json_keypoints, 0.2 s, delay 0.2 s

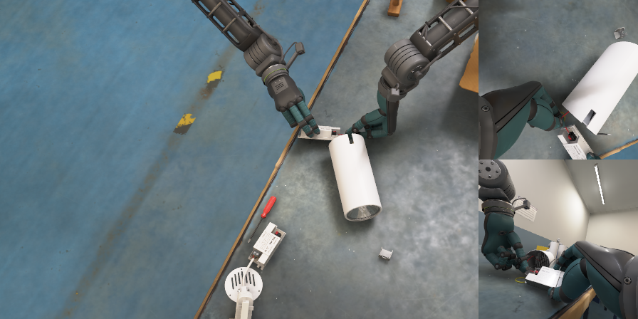R 470 213 32, 35 70 -63, 66 29 69, 34, tips 15 22 124, 24 71 126, 7 71 125, -10 43 56. L 447 306 28, 41 -71 -57, 0 -63 78, 0, tips 14 -40 125, 17 -49 125, 7 -45 65, -10 -42 57. Base. Camera 1242 498 1352, -42 -27 -87, -42 90 -8
{"right": {"points": [427.9, 129.3, 107.5, 451.9, 205.0, 13.5, 487.6, 221.0, 51.3], "thumb": [15.3, 21.6, 124.4], "index": [23.5, 71.3, 125.6], "middle": [6.8, 70.9, 125.2], "ring": [-10.0, 43.4, 55.6]}, "left": {"points": [398.3, 391.7, 97.1, 447.4, 300.2, 36.1, 447.4, 312.7, 20.6], "thumb": [13.7, -39.8, 125.5], "index": [17.0, -49.2, 124.9], "middle": [6.5, -45.0, 64.6], "ring": [-9.9, -42.1, 57.4]}, "base": [0.0, 0.0, 0.000]}

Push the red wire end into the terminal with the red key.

{"right": {"points": [428.6, 128.0, 107.6, 457.9, 205.8, 18.9, 483.5, 217.3, 46.1], "thumb": [15.8, 47.3, 117.3], "index": [22.5, 58.3, 122.6], "middle": [5.9, 59.2, 121.1], "ring": [-9.9, 42.8, 55.8]}, "left": {"points": [396.1, 403.7, 95.9, 445.2, 312.3, 34.9, 445.2, 324.9, 19.3], "thumb": [15.7, -53.8, 121.5], "index": [18.6, -40.6, 121.4], "middle": [6.5, -45.0, 63.6], "ring": [-9.9, -42.6, 56.9]}, "base": [0.0, -0.1, 0.000]}
